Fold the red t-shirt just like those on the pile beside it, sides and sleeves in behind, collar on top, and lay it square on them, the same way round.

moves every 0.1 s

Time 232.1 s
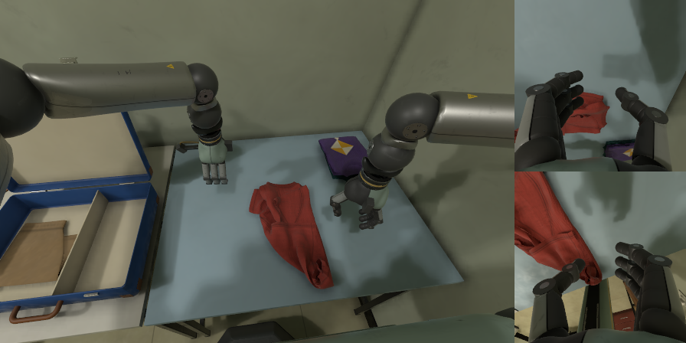C549 R561630325500600500596500473045t500467645i523531647m500531647r477531647e623537295 L468630364500600510498490599048t500532645i523467646m500467646r477467647e416536309 E493549

Lt500498500m500501500r500501500
Lt500502500i500501500m500501500r500501500
Lt500501500i500501500r500501500
R498499500500503500500e499497502 L500500499500504500500i500502500
R496499501500505500500t500501500e497497504 L502500499500507501500t500499500m500501500r500501500
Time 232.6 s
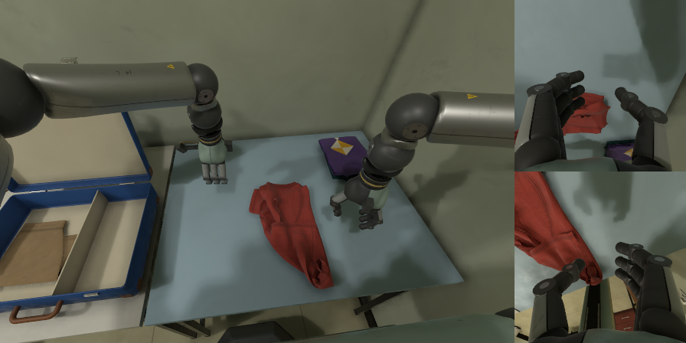C549 R561630325500600500596500471045t500467645i523531647m500531647r477531647e623537295 L468630364500600510500490600046t500532645i523468646m500468646r477469646e417536309 E493549

R495500501501506500500e495498505 L503499498499509501500t500498500i500501500
R495500501500507500500i500499500m500499500r500499500 L504499498499510500500t500495499i500502500m500502500r500502500
R495500501500508500500 L505500499500510500500t500499500
R494501501500508500500t500501500 L505500499500511500500t500497500
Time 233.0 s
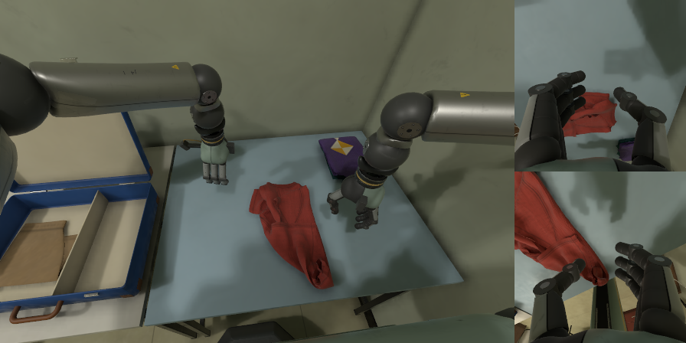C549 R559630326500600500592500461044t500468645i523531647m500530647r477530647e622537296 L470630364501600509515491599042t500530644i523470646m500470646r477470646e419535309 E493549

R494501501500509500500i500499500 L505500498499512501500t500500501
R494501501500509500500 L505501498499512501500t500499500
R494502501501509500500t500501500i500499500m500499500r500499500 L506501498499512500500t500495499i500503500m500503500r500503500
R493502502501509499500t500502500i500499500 L505501498499512500500t500499500
